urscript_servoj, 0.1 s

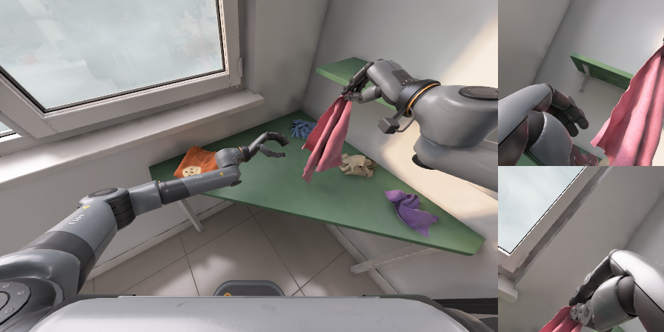R joints -48 98 42 133 2 -21 97, 547 -259 1196, 68 18 -71, 69 17 70, 0, tips 16 40 124, 24 51 125, 6 51 126, -13 48 121. L joints 46 34 -70 86 37 19 78, 582 -131 964, -16 -95 -26, -86 26 -43, 33, tips 16 -22 123, 26 -71 125, 6 -72 124, -15 -72 121. Torso joints 658. Base. Head 0 50. Camera 127 0 1407, 64 0 -77, 0 -100 0
servoj([-0.8292, 1.7095, 0.7297, 2.3244, 0.0364, -0.3632, 1.6904]) # right
rq_move(255) # right
set_thumb([0.016, 0.040, 0.124]) # right
set_index([0.024, 0.051, 0.125]) # right
set_middle([0.006, 0.051, 0.126]) # right
set_ring([-0.013, 0.048, 0.121]) # right
servoj([0.7949, 0.5874, -1.2285, 1.5003, 0.6534, 0.3303, 1.3592]) # left
rq_move(167) # left
set_thumb([0.016, -0.022, 0.123]) # left
set_index([0.026, -0.071, 0.125]) # left
set_middle([0.006, -0.072, 0.124]) # left
set_ring([-0.015, -0.072, 0.121]) # left
set_torso([0.658])
set_base([0.000, 0.000, 0.0000])
set_head([0.0011, 0.8808])

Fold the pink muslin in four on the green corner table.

servoj([-0.8284, 1.7093, 0.7287, 2.3238, 0.0354, -0.3620, 1.6914]) # right
set_thumb([0.021, 0.070, 0.110]) # right
set_index([0.022, 0.034, 0.117]) # right
set_middle([0.006, 0.040, 0.120]) # right
servoj([0.8139, 0.5470, -1.2284, 1.4728, 0.7169, 0.2761, 1.4354]) # left
rq_move(166) # left
set_index([0.025, -0.072, 0.125]) # left
set_middle([0.006, -0.071, 0.124]) # left
set_ring([-0.015, -0.071, 0.121]) # left
set_base([0.000, 0.000, -0.0002])
